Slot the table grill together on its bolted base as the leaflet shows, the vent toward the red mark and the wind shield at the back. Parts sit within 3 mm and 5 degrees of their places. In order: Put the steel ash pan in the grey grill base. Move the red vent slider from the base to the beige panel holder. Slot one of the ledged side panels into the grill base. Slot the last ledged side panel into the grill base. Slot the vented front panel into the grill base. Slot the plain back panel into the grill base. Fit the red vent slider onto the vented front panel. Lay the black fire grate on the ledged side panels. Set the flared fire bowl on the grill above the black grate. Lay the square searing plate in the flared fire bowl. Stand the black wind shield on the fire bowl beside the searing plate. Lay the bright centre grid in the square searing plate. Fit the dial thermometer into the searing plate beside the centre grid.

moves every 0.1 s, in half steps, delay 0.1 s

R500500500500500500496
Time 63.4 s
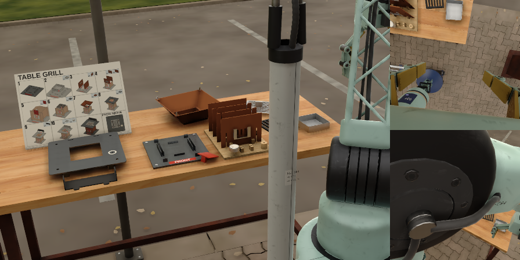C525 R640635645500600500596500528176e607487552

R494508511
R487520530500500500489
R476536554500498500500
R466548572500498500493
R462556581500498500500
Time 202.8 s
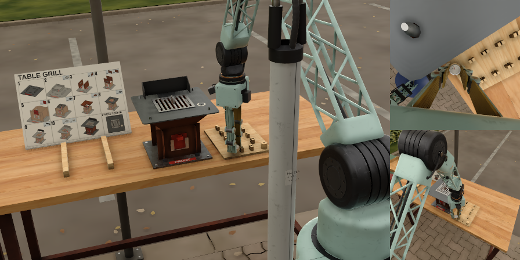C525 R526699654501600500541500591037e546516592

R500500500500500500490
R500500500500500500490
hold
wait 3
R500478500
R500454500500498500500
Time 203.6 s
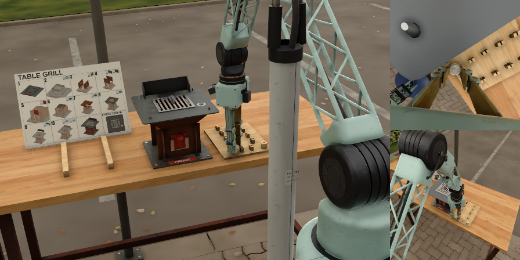C525 R526699654501600500541500591036e547516592

R499428498500488500500
R498418501500476500500
R498412501497466499500
R496412502497462499500
R495416502497462499500
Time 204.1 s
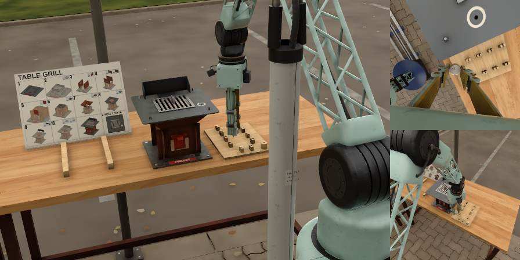C525 R525679654501600501524499597036e550507581

R493418503498462501500
R491420504498462501500
R489424505498462501500
R485424507497462499500
R484422507497460499500
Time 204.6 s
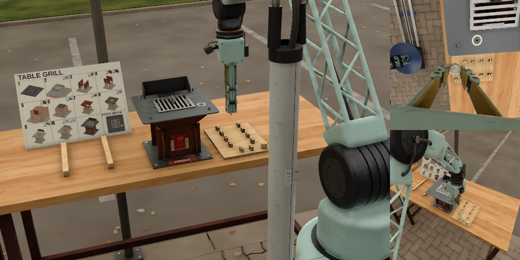C525 R523658655500600501489499599036e553498570

R478424510497460499500
R471424513498462501500
R456428520498462501500
R442438526500464500500
R421476535500476500500
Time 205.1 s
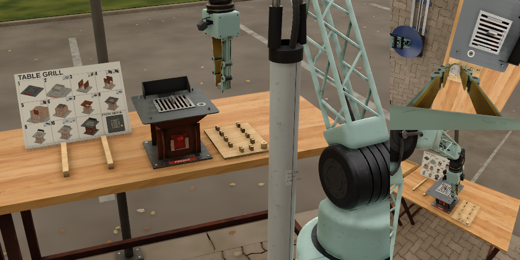C525 R516638659500600500456500590036e553494564

R412516537500488500500
R425552533
R449564523
R474556511
R489544505
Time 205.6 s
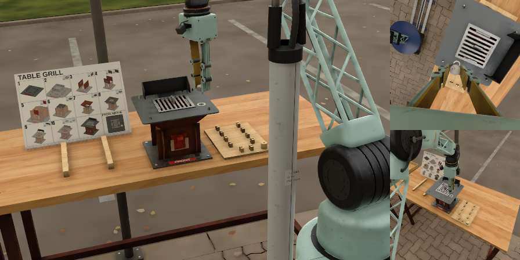C525 R499645666502600499448502585036e542503573

R498530501
R500520500
R500512500
R500506500
R498504501
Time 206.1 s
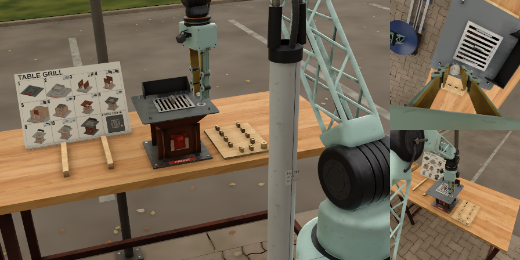C525 R498651667500600500448500586036e541505575

R500504500
hold
hold
hold
R500508500
R503516501
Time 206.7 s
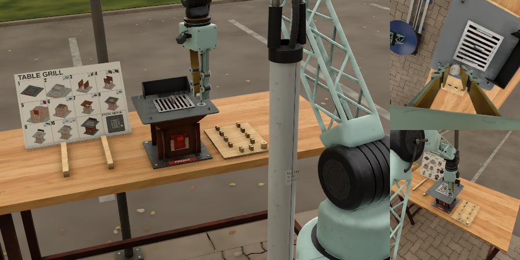C525 R498651667500600500448500586036e540505575

R503522501
R502520499499500503500
R501522497
R501520497500500500500
R501514497
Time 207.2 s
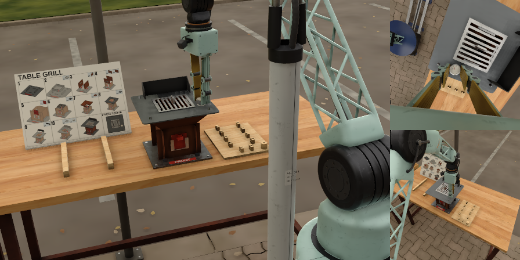C525 R498656667499600500448499586036e540507577

hold
hold
R501504497498500501514
hold
R502504499499500498500
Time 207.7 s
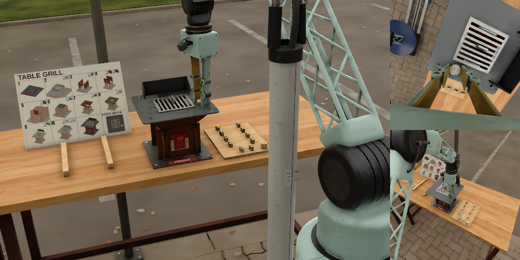C525 R498658667499600500448499586037e540507578

hold
hold
hold
R499478498500500500503
R499452498500500500529
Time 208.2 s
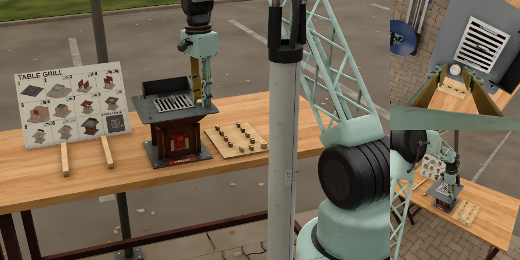C525 R498658667500600500448500586050e540507578

R500426500
R500420500500500500540
R501426502498500501534
R500442500498500501524
R499464503
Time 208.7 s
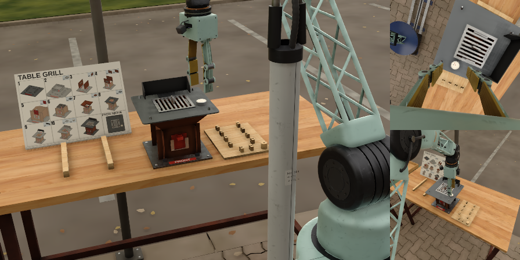C525 R499641666499600501448499586089e543501571

R500478500
R500490500
hold
R500498500
R500498500
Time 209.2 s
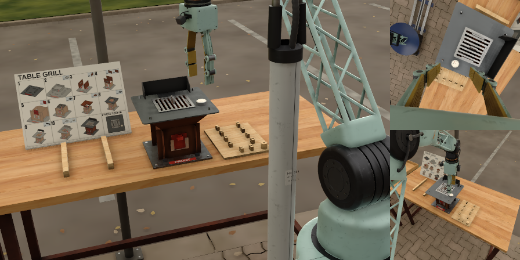C525 R498636666499600500448500586099e544500570

hold
hold
hold
hold
hold
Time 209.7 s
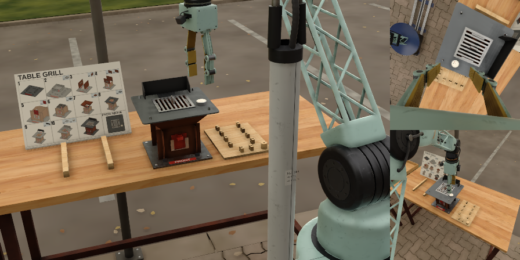C525 R498635666499600500448500586099e544500570

hold
hold
hold
hold
hold
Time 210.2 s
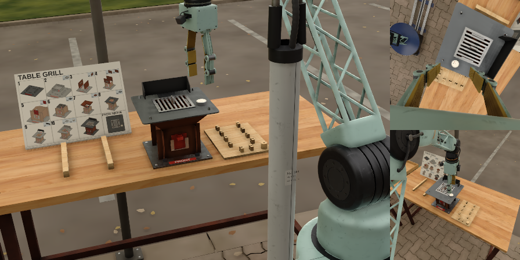C525 R498635666499600500448500586099e544500570

done
